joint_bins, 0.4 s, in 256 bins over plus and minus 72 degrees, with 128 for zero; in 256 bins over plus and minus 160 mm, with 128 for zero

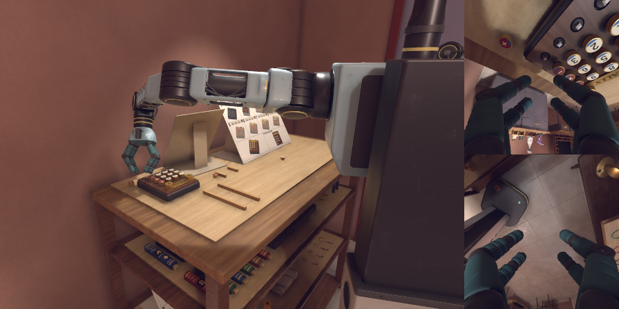R joints 122 59 -108 117 -69 99 -69, 382 -234 219, -12 -9 -99, 58 -81 1, 49, tips 19 -32 131, 19 32 131, -19 32 131, -19 -32 131. L joints 63 106 -85 66 -87 97 -119, 135 706 89, -44 -10 -89, 20 -98 1, 29, tips 19 24 132, 19 -22 131, -19 -22 131, -19 22 131. Torso joints 743. Base. Camera -598 250 418, 92 20 -33, 21 -98 0

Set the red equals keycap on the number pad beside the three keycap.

128 127 128 128 128 128 129 110 128 128 128 128 128 128 128 128 128 128 128 128 128 127 128 126 128 128 127 63 128 126 128 128 128 128 128 128 128 128 128 128 128 128 128 128
